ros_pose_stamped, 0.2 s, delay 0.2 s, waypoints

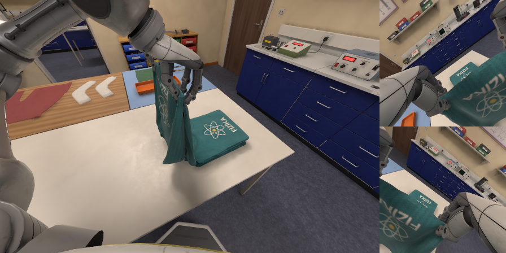R 431 59 1191, 0 0 -100, 52 -85 0, 2, tips 16 35 135, 25 52 135, 6 55 136, -12 53 132. L 611 169 1191, 1 0 -100, -52 85 0, 3, tips 16 -34 135, 25 -52 135, 7 -54 137, -11 -52 132. Base. Head 6 46. Camera 135 10 1379, 69 7 -72, 10 -100 0
right_pose: {position: {x: 0.4309, y: 0.0591, z: 1.1913}, orientation: {x: -0.963, y: -0.269, z: -0.002, w: 0.002}}
right_gripper: {position: 0.0020}
right_thumb: {thumb_x: 0.0160, thumb_y: 0.0351, thumb_z: 0.1347}
right_index: {index_x: 0.0253, index_y: 0.0520, index_z: 0.1350}
right_middle: {middle_x: 0.0062, middle_y: 0.0547, middle_z: 0.1360}
right_ring: {ring_x: -0.0115, ring_y: 0.0527, ring_z: 0.1319}
left_pose: {position: {x: 0.6115, y: 0.1691, z: 1.1910}, orientation: {x: -0.271, y: 0.962, z: -0.001, w: 0.003}}
left_gripper: {position: 0.0033}
left_thumb: {thumb_x: 0.0157, thumb_y: -0.0339, thumb_z: 0.1348}
left_index: {index_x: 0.0250, index_y: -0.0522, index_z: 0.1351}
left_middle: {middle_x: 0.0074, middle_y: -0.0545, middle_z: 0.1366}
left_ring: {ring_x: -0.0115, ring_y: -0.0520, ring_z: 0.1317}
base: {forward: 0.0000, left: 0.0000, turn_left: 0.000}
head: {pan: 0.098, tilt: 0.800}

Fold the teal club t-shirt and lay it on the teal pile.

right_pose: {position: {x: 0.4329, y: 0.0392, z: 1.1513}, orientation: {x: -0.962, y: -0.272, z: 0.002, w: 0.003}}
right_gripper: {position: 0.0000}
right_thumb: {thumb_x: 0.0229, thumb_y: 0.0839, thumb_z: 0.1095}
right_index: {index_x: 0.0167, index_y: 0.0263, index_z: 0.1211}
right_middle: {middle_x: 0.0052, middle_y: 0.0397, middle_z: 0.1271}
right_ring: {ring_x: -0.0114, ring_y: 0.0513, ring_z: 0.1318}
left_pose: {position: {x: 0.6125, y: 0.1592, z: 1.1510}, orientation: {x: -0.273, y: 0.962, z: -0.001, w: 0.000}}
left_gripper: {position: 0.0000}
left_thumb: {thumb_x: 0.0227, thumb_y: -0.0836, thumb_z: 0.1088}
left_index: {index_x: 0.0174, index_y: -0.0266, index_z: 0.1212}
left_middle: {middle_x: 0.0045, middle_y: -0.0371, middle_z: 0.1270}
left_ring: {ring_x: -0.0114, ring_y: -0.0508, ring_z: 0.1317}
base: {forward: -0.0005, left: 0.0007, turn_left: 0.000}
head: {pan: 0.090, tilt: 0.800}
